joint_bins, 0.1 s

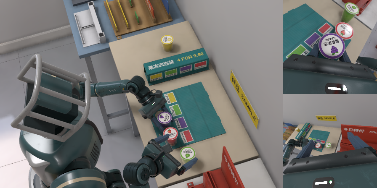R joints 61 60 -11 139 -99 89 40, 394 -200 352, 75 43 -50, 46 -89 -7, 110. L joints 14 32 -20 121 -121 72 -22, 436 99 38, 37 -67 -65, -87 -50 1, 51. Torso joints 374. Base. Camera 195 -874 1594, 10 60 -80, 95 -29 -10

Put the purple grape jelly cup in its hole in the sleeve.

128 128 128 128 128 128 128 255 126 128 128 127 128 126 126 115 128 128 128 128
